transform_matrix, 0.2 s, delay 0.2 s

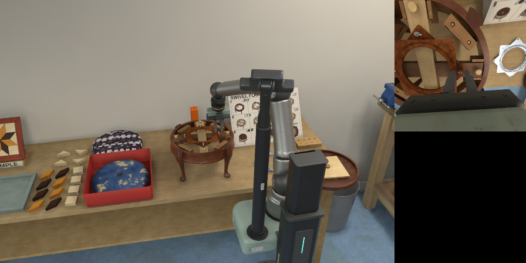R 476 198 223, 0 0 -100, -1 -100 0, 21. Base. Camera -1094 515 1224, 84 -11 -53, -16 -99 -5
matrix: 1.000 -0.006 0.000 0.476 -0.006 -1.000 -0.001 0.198 0.000 0.001 -1.000 0.223; gripper: 0.021
base: 0.000 0.000 0.000

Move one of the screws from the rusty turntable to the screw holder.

matrix: 1.000 -0.006 0.001 0.475 -0.006 -1.000 -0.001 0.198 0.001 0.001 -1.000 0.213
